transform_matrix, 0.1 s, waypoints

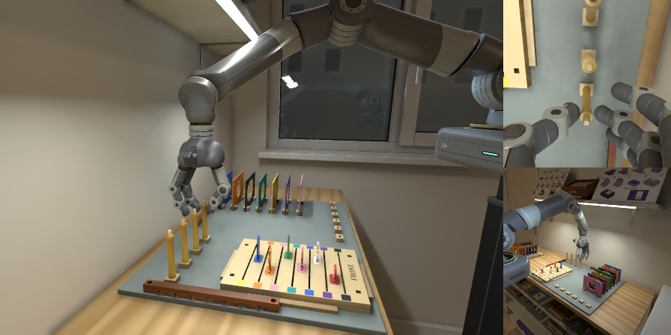R 753 -68 116, 0 0 -100, 97 -24 0, 17, tips 0 -21 176, 30 37 178, 0 19 178, -30 37 178. Base. Camera 652 612 361, -3 -98 -21, -100 3 1
matrix: 0.239 0.971 0.001 0.753 0.971 -0.239 -0.003 -0.068 -0.003 0.001 -1.000 0.116; gripper: 0.017; thumb: 0.000 -0.021 0.176; index: 0.030 0.037 0.178; middle: 0.000 0.019 0.178; ring: -0.030 0.037 0.178
base: 0.000 0.000 0.000

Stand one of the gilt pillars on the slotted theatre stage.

matrix: 0.237 0.972 0.003 0.753 0.972 -0.237 0.003 -0.068 0.004 0.002 -1.000 0.117; gripper: 0.000; thumb: 0.000 -0.017 0.176; middle: 0.000 0.012 0.178
base: 0.001 0.000 0.000
